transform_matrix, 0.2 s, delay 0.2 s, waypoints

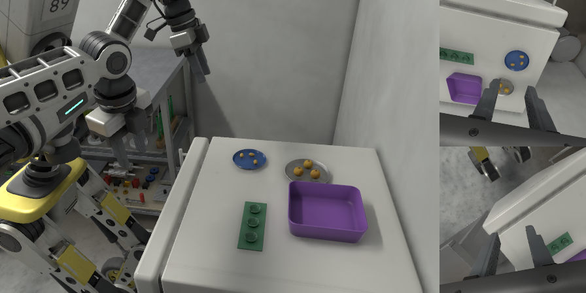R 344 -155 1086, -5 15 -99, 30 94 13, 38. L 402 141 1133, 30 4 -95, -4 100 3, 37. Base. Camera 651 -635 1467, -22 80 -56, 97 24 -3
right matrix: -0.952 0.302 -0.045 0.344 0.292 0.945 0.150 -0.155 0.088 0.129 -0.988 1.086; gripper: 0.038
left matrix: -0.953 -0.045 0.300 0.402 -0.034 0.999 0.042 0.141 -0.302 0.029 -0.953 1.133; gripper: 0.037
base: 0.000 0.000 0.000

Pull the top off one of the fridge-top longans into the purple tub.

right matrix: -0.676 0.736 -0.026 0.434 0.636 0.601 0.483 -0.143 0.371 0.310 -0.875 1.046
left matrix: -0.775 -0.207 0.597 0.463 -0.422 0.873 -0.244 0.146 -0.471 -0.441 -0.764 1.083; gripper: 0.036
base: 0.000 0.000 -0.001
